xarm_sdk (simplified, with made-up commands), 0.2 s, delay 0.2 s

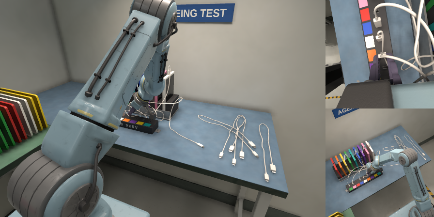R 566 178 869, 0 60 -80, 100 0 0, 14. Camera -77 -248 1271, 82 34 -45, 38 -92 0
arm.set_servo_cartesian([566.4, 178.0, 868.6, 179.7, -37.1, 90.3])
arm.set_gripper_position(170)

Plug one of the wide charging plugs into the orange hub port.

arm.set_servo_cartesian([566.5, 177.4, 858.6, 179.7, -37.1, 90.3])
arm.set_gripper_position(0)
